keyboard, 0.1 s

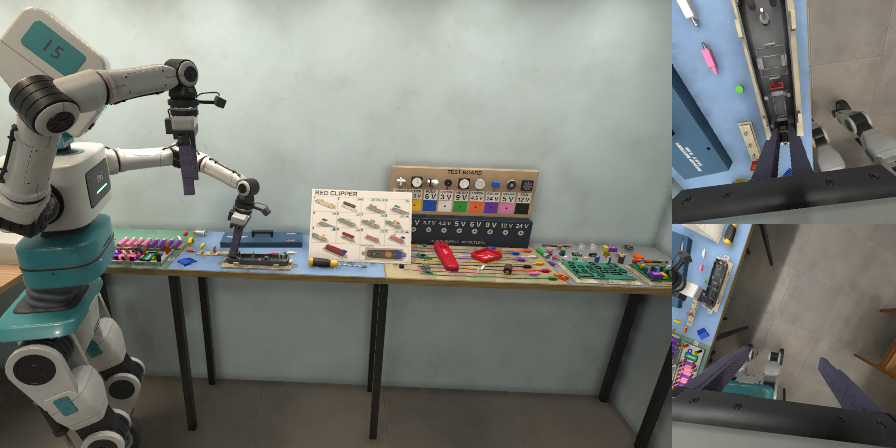R -357 287 1031, 0 100 0, 23 0 -97, 128. L -364 661 1429, -26 97 1, -3 0 -100, 16. Base. Camera 712, 1 35 94, 100 -2 0

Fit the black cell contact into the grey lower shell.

L> f1 w1 x16
